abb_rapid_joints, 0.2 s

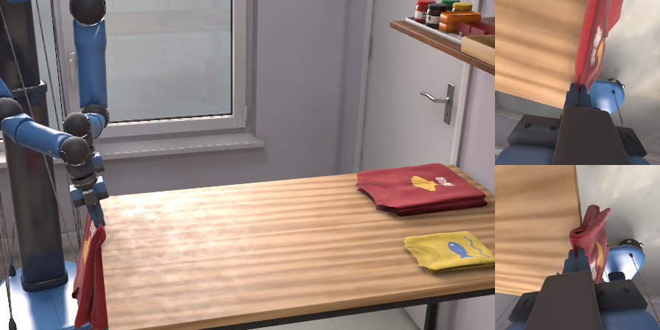R joints -25 42 50 10 -84 34, 620 76 55, 3 21 -98, -16 -96 -21, 6. L joints -22 2 110 -9 -108 9, 438 107 53, 11 12 -99, -16 -98 -14, 6. Torso joints 707. Base. Camera 2314 -288 944, -83 40 -39, 43 90 1
T_ROB_R: MoveAbsJ [-24.8,41.6,49.6,10.2,-84.5,33.8], vmax, fine, tool0;
T_ROB_R: g_MoveTo 5.6;
T_ROB_L: MoveAbsJ [-22.2,2.2,109.6,-9.4,-108.4,9.2], vmax, fine, tool0;
T_ROB_L: g_MoveTo 5.9;
Set_torso [707.4];
Set_base [0.0,0.0,0.0];

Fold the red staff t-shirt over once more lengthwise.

T_ROB_R: MoveAbsJ [-24.8,41.7,49.4,10.1,-84.5,33.8], vmax, fine, tool0;
T_ROB_R: g_MoveTo 4.5;
T_ROB_L: MoveAbsJ [-22.1,2.2,109.6,-9.3,-108.4,9.3], vmax, fine, tool0;
T_ROB_L: g_MoveTo 4.5;
Set_base [9.3,54.0,0.0];
